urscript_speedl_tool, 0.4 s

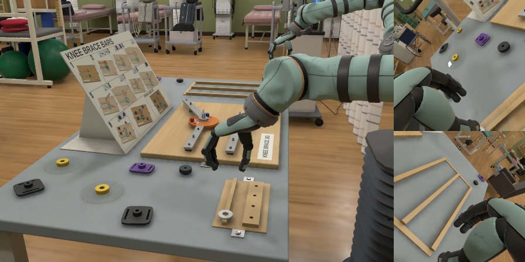R 332 311 1536, 0 100 0, -98 0 22, 42, tips 13 12 105, 18 67 105, 3 67 105. L 57 331 652, -2 100 1, 98 2 -22, 38, tips 12 -14 105, 20 -65 106, 6 -65 106. Base. Camera 432, 0 37 93, 100 1 0

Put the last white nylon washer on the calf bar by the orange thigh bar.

speedl(in_tool([0.000, 0.000, 0.000, 0.00, 0.00, 0.00]), a=5) # right
rq_move(121) # right
set_thumb([0.000, 0.000, 0.000]) # right
set_index([0.000, 0.000, 0.000]) # right
set_middle([0.000, 0.000, 0.000]) # right
speedl(in_tool([-0.082, 0.009, 0.110, 0.02, 0.00, 0.00]), a=5) # left
rq_move(134) # left
set_thumb([0.000, 0.000, 0.000]) # left
set_index([0.000, 0.000, 0.000]) # left
set_middle([0.000, 0.000, 0.000]) # left
set_base([0.000, 0.000, 0.000])
